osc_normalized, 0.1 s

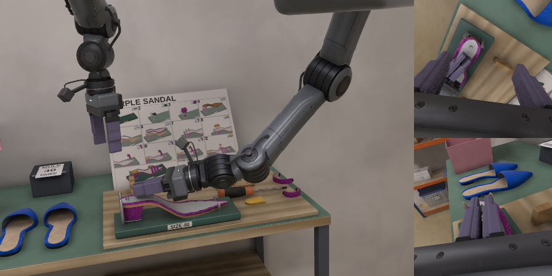R 501 78 110, 81 57 -17, 57 -82 0, 8. L 555 114 231, 0 0 -100, 94 -34 0, 94. Base. Camera -291 793 504, 60 -76 -25, -79 -61 -7

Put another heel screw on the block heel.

[0.000, 0.001, -0.006, 0.000, 0.000, 0.000, 1.00, 0.000, 0.000, 0.000, 0.000, 0.000, 0.000, -1.00, 0.000, 0.000, 0.000]
